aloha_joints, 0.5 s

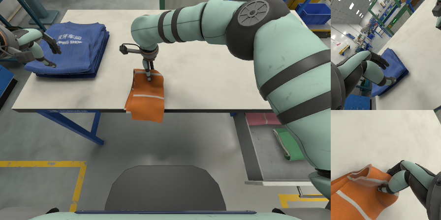R joints 111 12 -111 54 134 -72 79, 545 71 841, -50 0 -87, 87 0 -50, 9, tips 11 21 105, 19 43 106, 1 43 107. L joints 65 106 -52 131 79 -60 79, 483 333 1002, 17 0 -99, -99 0 -17, 35, tips 13 -15 105, 17 -63 106, 3 -63 106. Torso joints 197. Base. Head 0 53. Camera 159 2 1297, 45 0 -89, 0 -100 0
[1.135, 1.853, -0.905, 2.295, 1.374, -1.055, 1.376, 0.43, 0.013, -0.015, 0.105, 0.017, -0.063, 0.106, 0.003, -0.063, 0.106, 1.933, 0.201, -1.932, 0.950, 2.344, -1.251, 1.377, 0.11, 0.011, 0.021, 0.105, 0.019, 0.043, 0.106, 0.001, 0.043, 0.107, 0.197, 0.000, 0.000, 0.000, 0.002, 0.918]

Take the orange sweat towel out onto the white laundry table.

[1.135, 1.853, -0.905, 2.295, 1.374, -1.056, 1.376, 0.44, 0.013, -0.015, 0.105, 0.017, -0.063, 0.106, 0.004, -0.063, 0.106, 1.864, 0.125, -1.895, 0.740, 2.361, -1.311, 1.259, 0.00, 0.015, 0.048, 0.096, 0.016, 0.027, 0.098, 0.005, 0.034, 0.101, 0.197, 0.000, 0.000, 0.000, 0.001, 0.918]
